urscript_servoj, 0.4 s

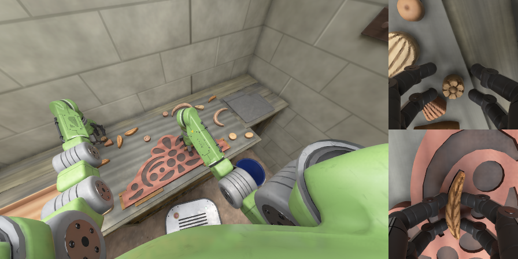R joints -21 -30 85 50 130 135 -42, 435 -62 56, -1 0 -100, -98 -22 1, 11, tips 19 -12 146, 18 15 146, -18 14 146, -18 -14 146. L joints 26 44 19 32 141 117 -70, 612 461 45, 0 0 -100, 100 -8 0, 41, tips 18 29 147, 18 -28 146, -18 -28 146, -18 28 146. Torso joints 706. Base. Camera 104 -13 721, 55 -12 -83, -21 -98 0
servoj([-0.3660, -0.5184, 1.4873, 0.8783, 2.2643, 2.3499, -0.7332]) # right
rq_move(233) # right
set_thumb([0.019, -0.012, 0.146]) # right
set_index([0.018, 0.015, 0.146]) # right
set_middle([-0.018, 0.014, 0.146]) # right
set_ring([-0.018, -0.014, 0.146]) # right
servoj([0.4619, 0.7754, 0.3230, 0.5602, 2.4641, 2.0360, -1.2258]) # left
rq_move(172) # left
set_thumb([0.018, 0.029, 0.147]) # left
set_index([0.018, -0.028, 0.146]) # left
set_middle([-0.018, -0.028, 0.146]) # left
set_ring([-0.018, 0.028, 0.146]) # left
set_torso([0.706])
set_base([0.000, 0.000, 0.0000])

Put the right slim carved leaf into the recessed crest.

servoj([-0.3629, -0.5243, 1.4585, 0.9053, 2.2913, 2.3150, -0.7140]) # right
rq_move(255) # right
set_thumb([0.018, -0.001, 0.142]) # right
set_index([0.018, -0.001, 0.140]) # right
set_middle([-0.018, -0.001, 0.140]) # right
set_ring([-0.018, 0.001, 0.140]) # right
servoj([0.4625, 0.7812, 0.2935, 0.5588, 2.4856, 1.9963, -1.2047]) # left
set_base([0.000, 0.000, -0.0003])
